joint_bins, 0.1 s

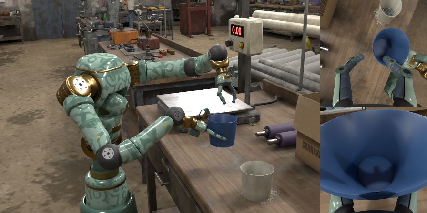R joints 48 20 -46 105 30 -57 109, 500 37 137, 69 56 -46, 63 -78 0, 82, tips 0 -45 97, 0 48 96. L joints 94 35 -68 85 -98 87 -67, 510 97 238, 34 -26 -90, -45 -89 9, 31, tips 0 21 97, 0 -21 97. Torso joints 369. Camera 966 -1126 632, -49 82 -30, 86 50 -5

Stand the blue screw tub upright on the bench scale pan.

128 128 128 128 128 128 128 206 128 128 128 128 128 128 125 127 126 126 125 124 127 75 128 124 128 128 132 128 128
